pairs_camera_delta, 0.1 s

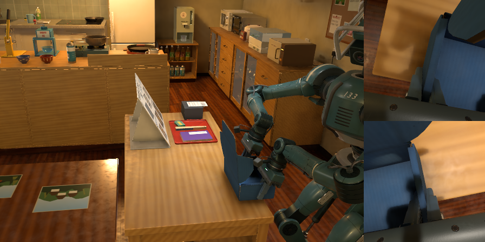R 258 181 1431, -37 87 32, -15 -39 91, 9. L 290 275 1245, -36 88 32, -16 -39 91, 9. Base. Camera 847, 3 -92 -40

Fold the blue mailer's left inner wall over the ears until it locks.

R: position x=+0 y=+2 z=+1 rotation rx=+0.5 ry=-0.1 rz=+0.0 grip=-2 | L: position x=+0 y=-2 z=+0 rotation rx=+0.8 ry=-0.1 rz=+0.1 grip=-2
